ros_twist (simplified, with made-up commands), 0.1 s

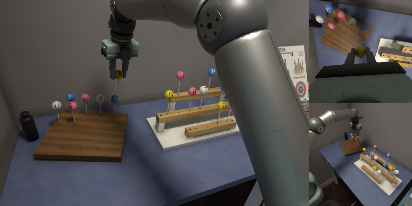R 683 127 255, 14 8 -99, 22 -97 -4, 32. Base. Camera 45 266 543, 78 -35 -52, -37 -93 6

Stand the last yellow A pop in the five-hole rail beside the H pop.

twist: {linear: {x: -0.083, y: -0.207, z: 0.084}, angular: {x: -0.03, y: -0.02, z: -0.15}}
gripper: {position: 0.031}
cmd_vel: {linear: {x: 0.000, y: 0.000}, angular: {z: 0.00}}
